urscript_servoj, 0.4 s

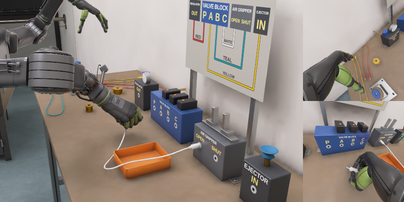R joints 105 46 -120 125 -140 66 -45, 490 -145 40, 21 36 -91, 86 -50 0, 2, tips 18 34 106, 18 59 108, 6 44 68, -10 40 60, -21 40 54. L joints 81 69 -34 108 79 -106 30, 430 375 286, 0 0 -100, -100 0 0, 96, tips 15 12 123, 21 -106 124, 4 -106 125, -13 -107 122, -28 -104 102. Torso joints 382. Base. Camera 302 -1130 508, 24 90 -36, 97 -26 0
servoj([1.8307, 0.8026, -2.0961, 2.1805, -2.4429, 1.1574, -0.7907]) # right
rq_move(249) # right
set_thumb([0.018, 0.034, 0.106]) # right
set_index([0.018, 0.059, 0.108]) # right
set_middle([0.006, 0.044, 0.068]) # right
set_ring([-0.010, 0.040, 0.060]) # right
set_little([-0.021, 0.040, 0.054]) # right
servoj([1.4158, 1.2040, -0.5914, 1.8787, 1.3800, -1.8467, 0.5157]) # left
rq_move(0) # left
set_thumb([0.015, 0.012, 0.123]) # left
set_index([0.021, -0.106, 0.124]) # left
set_middle([0.004, -0.106, 0.125]) # left
set_ring([-0.013, -0.107, 0.122]) # left
set_little([-0.028, -0.104, 0.102]) # left
set_torso([0.382])
set_base([0.000, 0.000, 0.0000])

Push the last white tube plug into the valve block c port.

servoj([1.8554, 0.8037, -2.0805, 2.1815, -2.3890, 1.1801, -0.7985]) # right
rq_move(255) # right
set_thumb([0.018, 0.037, 0.104]) # right
set_index([0.019, 0.053, 0.105]) # right
set_middle([0.006, 0.044, 0.067]) # right
set_ring([-0.010, 0.041, 0.059]) # right
set_little([-0.020, 0.040, 0.054]) # right
set_base([0.000, 0.000, 0.0003])
